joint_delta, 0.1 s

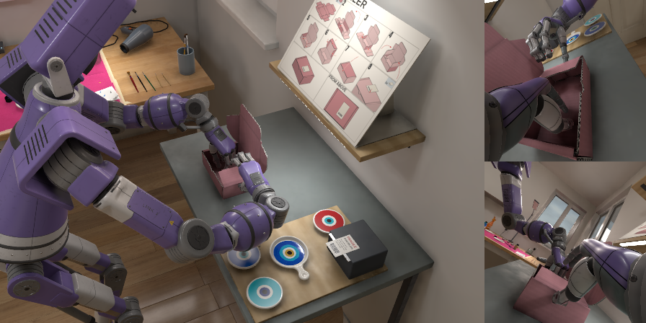R joints 63 32 -49 60 144 -70 -103, 509 -60 885, 2 79 -62, 6 61 79, 65, tips 15 8 125, 21 86 125, 4 88 125, -13 85 121. L joints 52 21 -30 90 53 -73 -35, 509 61 818, 0 -1 -100, -45 89 -1, 6, tips 15 -32 124, 15 -61 126, 7 -43 75, -10 -40 66. Torso joints 450. Base. Camera 45 -1029 1891, 33 67 -66, 90 -44 0

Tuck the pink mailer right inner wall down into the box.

R502497501488500493496494t500503500i500498500m500499500r500499500 L495500498489499506492502t500501500i500499500m500500499r500500500 B500500500
